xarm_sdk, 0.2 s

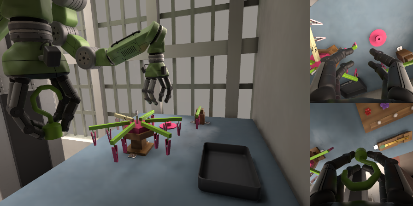R 488 -128 180, 0 0 -100, -9 -100 0, 24, tips 19 -20 147, 18 20 147, -18 9 143, -18 -10 144. L 438 309 142, 0 1 -100, 25 97 1, 38, tips 18 27 147, 18 -27 147, -18 -27 146, -18 26 147. Base. Camera 837 -264 283, -57 79 -21, 81 58 -5
right.set_servo_cartesian([487.9, -128.4, 179.6, 179.7, 0.2, -5.3])
right.set_gripper_position(164)
right.move_thumb(18.5, -20.2, 146.8)
right.move_index(18.4, 20.1, 146.9)
right.move_middle(-18.4, 9.4, 143.2)
right.move_ring(-18.4, -10.1, 143.7)
left.set_servo_cartesian([437.7, 308.8, 141.5, 179.7, 0.1, 165.4])
left.set_gripper_position(256)
left.move_thumb(18.4, 26.8, 146.6)
left.move_index(18.4, -27.2, 146.6)
left.move_middle(-18.4, -26.6, 146.4)
left.move_ring(-18.4, 26.5, 146.7)
base.move(0.0, 0.0, 0.0)

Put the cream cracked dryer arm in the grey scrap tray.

right.set_servo_cartesian([487.8, -128.6, 179.8, 179.8, 0.2, -5.3])
right.set_gripper_position(63)
right.move_thumb(18.5, -12.5, 144.4)
right.move_index(14.4, 9.1, 142.9)
right.move_middle(-18.4, 9.5, 143.2)
right.move_ring(-18.4, -10.3, 143.1)
left.set_servo_cartesian([418.5, 245.8, 140.9, 180.2, 0.0, 165.4])
left.set_gripper_position(258)
left.move_thumb(18.4, 27.3, 146.5)
left.move_index(18.4, -26.9, 146.6)
left.move_middle(-18.4, -26.3, 147.0)
left.move_ring(-18.4, 26.8, 146.7)
base.move(-0.1, -0.1, 0.0)
